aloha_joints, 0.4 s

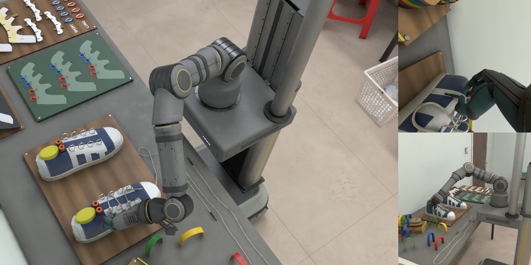R joints -10 62 44 85 73 -85 -100, 542 186 908, 13 -67 -73, 99 0 17, 4, tips 15 27 90, 15 52 92, 5 37 62. Torso joints 577. Base. Camera 720 670 2103, -37 -41 -83, -82 56 9
[-0.166, 1.075, 0.775, 1.487, 1.280, -1.486, -1.745, 0.05, 0.015, 0.027, 0.090, 0.015, 0.052, 0.092, 0.005, 0.037, 0.062, 0.577, 0.000, 0.000, 0.000]

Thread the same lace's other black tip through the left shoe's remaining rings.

[-0.090, 0.990, 0.847, 1.577, 1.331, -1.439, -1.722, 0.06, 0.015, 0.027, 0.090, 0.015, 0.052, 0.092, 0.005, 0.037, 0.062, 0.577, 0.000, 0.000, 0.000]
